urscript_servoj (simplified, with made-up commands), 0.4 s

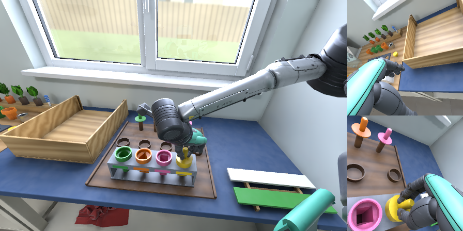R joints 142 45 -129 133 -93 98 -36, 388 -216 125, -1 -2 -100, 40 -92 2, 7, tips 15 34 123, 24 55 124, 6 57 124, -10 43 56, -22 42 51. L joints 70 64 -28 111 68 -97 31, 504 317 260, 0 0 -100, -100 0 0, 96, tips 15 12 123, 21 -106 124, 4 -106 125, -13 -107 122, -28 -104 102. Torso joints 229. Base. Head -25 24. Camera 145 -39 453, 76 -39 -52, -42 -90 6
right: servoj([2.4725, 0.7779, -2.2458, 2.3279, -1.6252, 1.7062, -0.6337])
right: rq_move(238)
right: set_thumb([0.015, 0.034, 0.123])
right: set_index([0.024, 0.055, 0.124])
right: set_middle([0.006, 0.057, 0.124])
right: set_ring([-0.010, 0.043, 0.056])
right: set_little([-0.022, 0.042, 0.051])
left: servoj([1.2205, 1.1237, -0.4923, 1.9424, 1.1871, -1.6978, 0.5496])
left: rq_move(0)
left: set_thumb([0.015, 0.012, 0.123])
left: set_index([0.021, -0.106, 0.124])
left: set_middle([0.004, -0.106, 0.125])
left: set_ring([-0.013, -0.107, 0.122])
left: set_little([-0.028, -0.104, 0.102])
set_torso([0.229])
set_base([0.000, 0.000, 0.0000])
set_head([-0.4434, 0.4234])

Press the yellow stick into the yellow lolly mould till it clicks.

right: servoj([2.4770, 0.7856, -2.2441, 2.3315, -1.6185, 1.7083, -0.6410])
right: rq_move(236)
right: set_thumb([0.015, 0.033, 0.123])
right: set_index([0.024, 0.056, 0.124])
right: set_middle([0.006, 0.058, 0.124])
right: set_little([-0.021, 0.041, 0.051])
left: servoj([1.2247, 1.1222, -0.4919, 1.9424, 1.1875, -1.7014, 0.5500])
set_base([0.000, 0.000, 0.0003])
set_head([-0.4410, 0.4244])
